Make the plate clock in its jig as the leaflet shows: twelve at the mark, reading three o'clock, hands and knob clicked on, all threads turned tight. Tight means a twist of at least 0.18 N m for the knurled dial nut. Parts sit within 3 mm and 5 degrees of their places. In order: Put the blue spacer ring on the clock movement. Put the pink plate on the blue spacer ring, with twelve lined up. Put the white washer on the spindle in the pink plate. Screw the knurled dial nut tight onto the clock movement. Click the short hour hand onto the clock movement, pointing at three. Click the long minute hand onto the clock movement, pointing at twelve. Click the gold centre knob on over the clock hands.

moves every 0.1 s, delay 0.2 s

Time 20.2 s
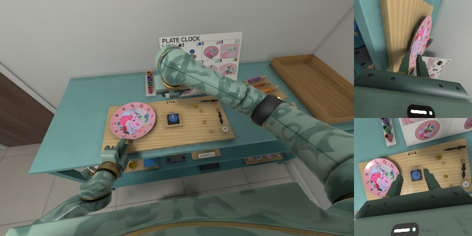C556 R495596346494589545599500512055e563575306 L444630311505543590502410543018e387595215 E492556

L501509511
L501507510
L501505509
L500502509
L500502508
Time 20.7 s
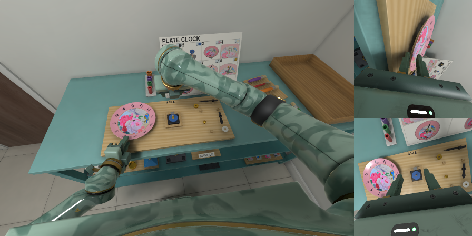C556 R495596346494589545599500512055e563575306 L445634316505543590502410543018e390597219 E492556

L501501508
hold
L500500501
hold
hold
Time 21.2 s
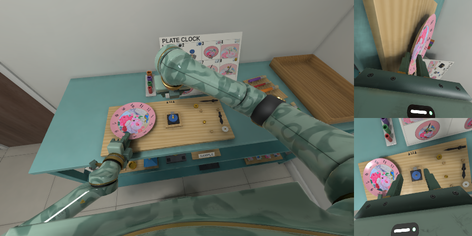C556 R495596346494589545599500512055e563575306 L445635320505543590502410543018e391598221 E492556

hold
L500500500500500500482
hold
hold
hold
L500491499
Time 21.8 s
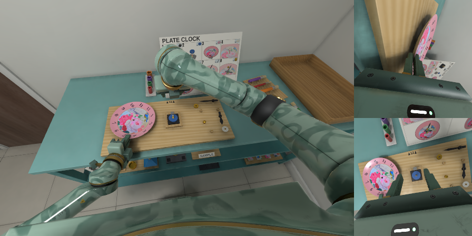C556 R495596346494589545599500512055e563575306 L445635320505544590502410544004e391598221 E492556

L500480499e493495503
L500472500
L501468501
L506469501502501500500
L514472501502503500500
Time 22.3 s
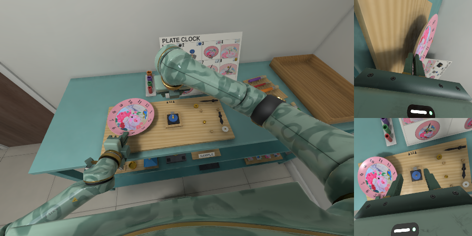C556 R495596346494589545599500512055e563575306 L445625319505545589502411545004e388596223 E492556

L524477502503504500500
L535486502502506500500
L542493503502508500500
L543497503502508499500
L544498502502508499500e523512516
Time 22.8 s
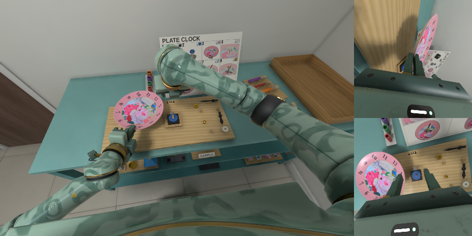C556 R495596346494589545599500512055e563575306 L460616320513545589507410544004e395601229 E492556

L544498502502508500500e523510517
L542498502502507500500e523509515
L538499501501507499500
L528501501501505499500
L515507500502503499500
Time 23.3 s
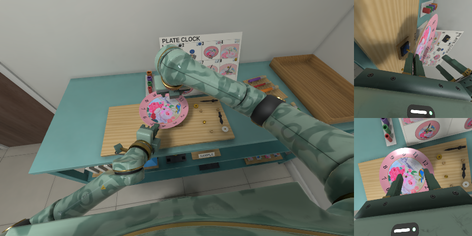C556 R495596346494589545599500512055e563575306 L483616321526545586513410543004e408607238 E492556

L505508499
hold
hold
L500498500
hold
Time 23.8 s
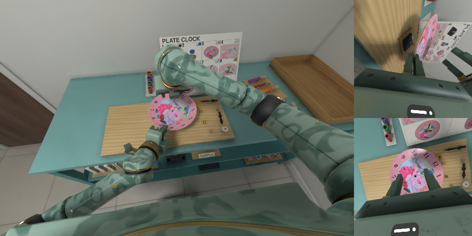C556 R495596346494589545599500512055e563575306 L487619321528544585514410542004e410608238 E492556

hold
hold
L500498499503500500500
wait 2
L500498500501500499500
hold
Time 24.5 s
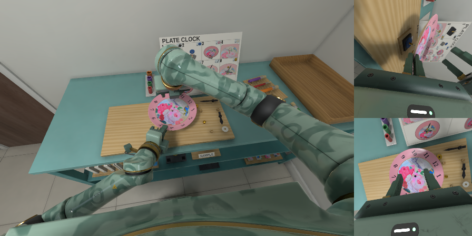C556 R495596346494589545599500512055e563575306 L487619321528543586514410541004e410608238 E492556

hold
hold
hold
L500497500
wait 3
L501500499502500501500
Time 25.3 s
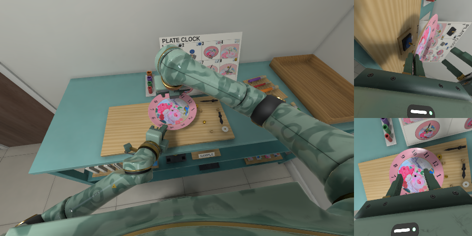C556 R495596346494589545599500512055e563575306 L487619321528543586513410541004e410608238 E492556

L502504498
L501509498501500501500
L500512499
L500514500
L500515499
L501515499
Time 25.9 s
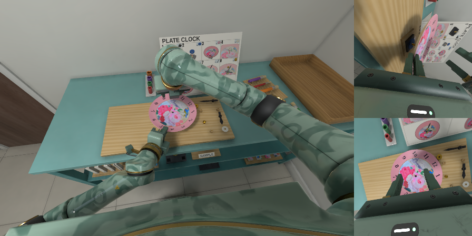C556 R495596346494589545599500512055e563575306 L487623321527544586515410541004e411608237 E492556

L500514499
L500510499
L500505499
hold
hold
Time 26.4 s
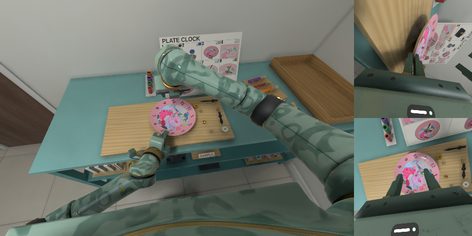C556 R495596346494589545599500512055e563575306 L487631321527544586515410541004e411608236 E492556

hold
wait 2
L500498500500500500516
hold
L500499500
hold
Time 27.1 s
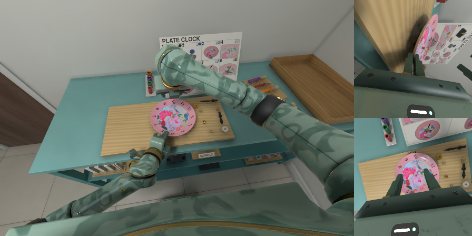C556 R495596346494589545599500512055e563575306 L487632321527545585516411542019e411608236 E492556

R501502499499504500515 L498500495
R501506499497509500500 L496499486
R501510499494515501500 L493498481
R502514499492521501500e489499501 L489497480
R502517498491526501500 L482495481
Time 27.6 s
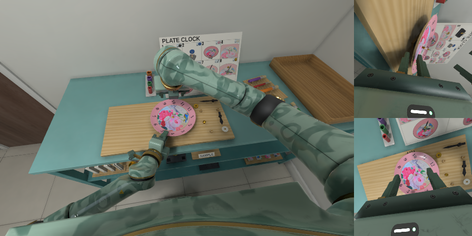C556 R495598346498591542600501503070e561574307 L486631317527544585515410541020e409608232 E492556

R502519497490528502500 L472493481e471486485
R502519498490529503500 L466492481e465481484
R501519498491529504500 L465491481e465478483
R500519497491529505500 L469492483e469478484
R499520497492528507500 L475493487e476480488
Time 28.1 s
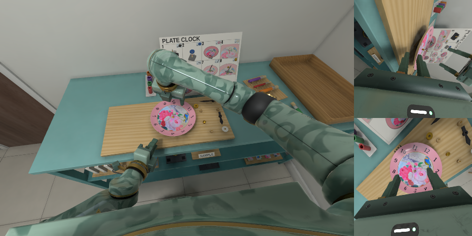C556 R496607345510596525591502458070e556573307 L474628308527544586516410541020e397602225 E492556

R499520498493528508500 L484495492
R500519499494527507500 L494498496
R500520499494523506500 L499500499500499500500
R499522499496517505500
R499523499498511503500
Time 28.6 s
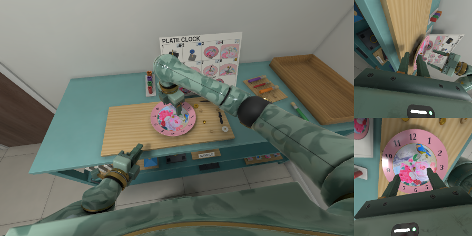C556 R496618344505600505556501417070e555576306 L463625302528544585516410541020e385593220 E492556

R500523499499505502500 L500499500
R500520499
R500515499
R500508500
R500503500
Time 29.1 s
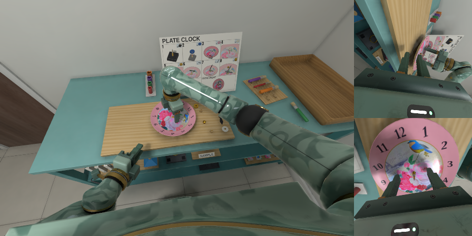C556 R495631344500600499539500408070e554581302 L463625302527544586515410541020e385594220 E492556

hold
L500500500
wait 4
L499501500
hold
hold
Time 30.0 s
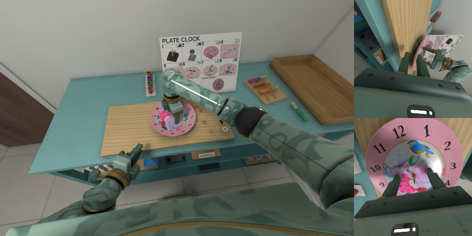C556 R495633344500600500540500408070e554582302 L463625302527544586515410541020e385594220 E492556

hold
hold
R500501499500497500500
R500502499500482500500
R500502499499466499500
R501502500499458499500
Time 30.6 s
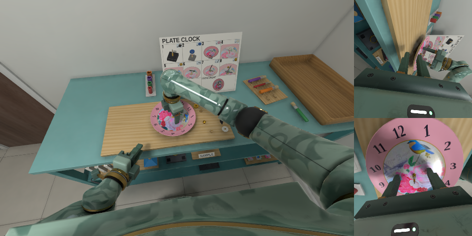C556 R495633344499600500550501413070e554582302 L462626302527544586515410541020e385594220 E492556

R501502500500457500500
R501502499500457500500
R501502499499457499500
R501502500499457499500
R502502500500460500500
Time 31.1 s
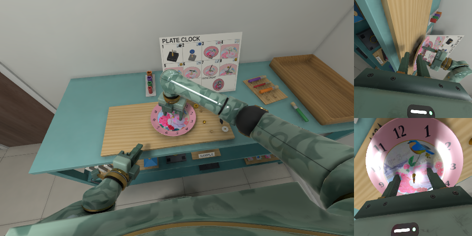C556 R495633344500600500597500476070e554581302 L463626302527544586515410541020e385594220 E492556

R502502500500475500500
hold
hold
hold
hold
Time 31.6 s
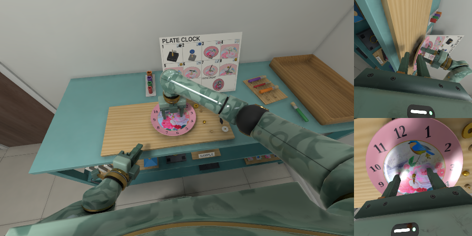C556 R495633344499600500599501514070e555581303 L463626302527544586515410541020e385594220 E492556

R502502500500503499500
R502502500500506499500
R502502500500505499500e499503498
hold
hold
hold
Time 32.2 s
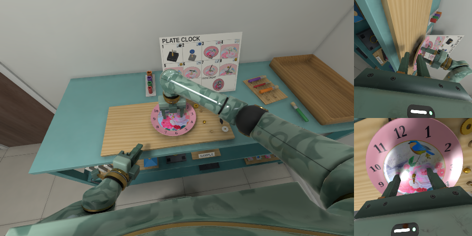C556 R495633344500600500600500508070e554581302 L463626302527544586515410541020e385593220 E492556

hold
R502487500
R502473500
R501464500
R505464499501500500476
R520474496504500500500
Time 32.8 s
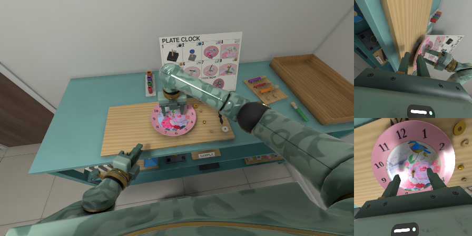C556 R495623344500600500600500508070e556578305 L462626302527544586515410541020e385593220 E492556

R537485492507501500500
R547494489509501501500e553508488
R551499488510500501500e555511480
R552500488511500501500e556509475
R553500488511500501500e555506471
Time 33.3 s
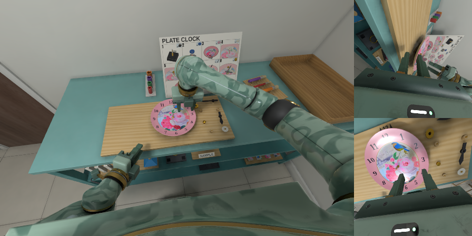C556 R515615340499599515600500507046e579578301 L462626302527544586515410541020e385593220 E492556

R553500489511500501500e554502467
R553500489511501501500e553497462
R552500489510501501500e551491459
R550501489510501500500e548485458
R540507491509500500500e538485463
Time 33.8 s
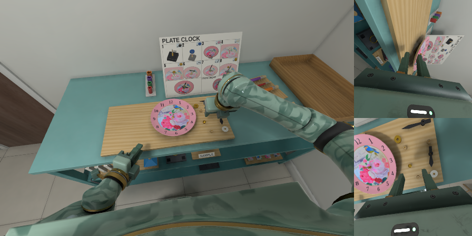C556 R543615333497593536600501506046e608578281 L462626302527544586515410541020e385593220 E492556

R528513494506500500500e525489471
R515520496503500500500
R506525498
R502526499
R501524499
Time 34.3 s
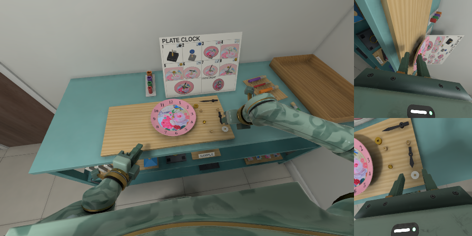C556 R557623330497589545600500506046e620574266 L462626302527544586515410541020e385593220 E492556

R500514499
hold
R500500500
hold
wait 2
R498506502
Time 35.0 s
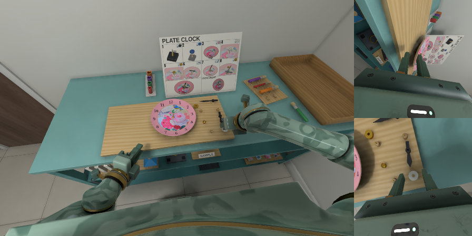C556 R557630330497589545600500506046e619576265 L462626302527544586515410541020e385593220 E492556

R497512504
R498514503
R500513500
R501507499
R500502499
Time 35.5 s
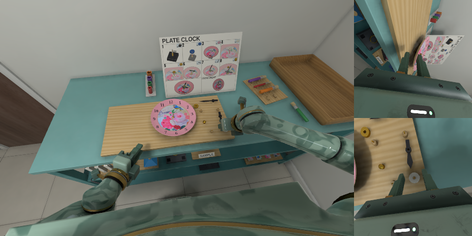C556 R556636331498589545600500506046e617579265 L462626302527544586515410541020e385593220 E492556

hold
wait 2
R500500500500500500478
hold
R500499500
hold
